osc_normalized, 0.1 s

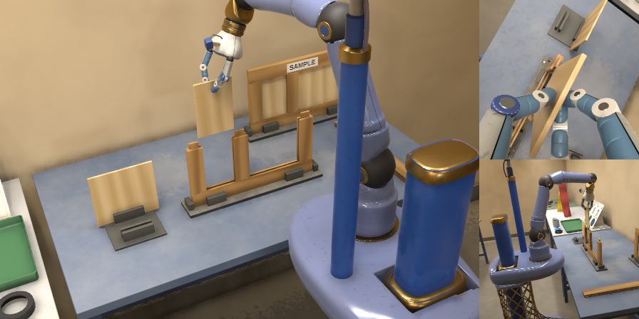R 472 221 380, -3 44 -90, 100 1 -3, 2, tips 0 -12 146, 5 5 146, -6 5 145. Base. Camera -905 756 1106, 77 -33 -55, -43 -90 -5

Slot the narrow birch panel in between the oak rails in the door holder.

[0.001, -0.001, -0.021, 0.000, 0.000, 0.000, 1.00, 0.000, 0.000, 0.000, 0.000, 0.000, 0.000, 0.000, 0.000, 0.000, 0.000, 0.000, 0.000]
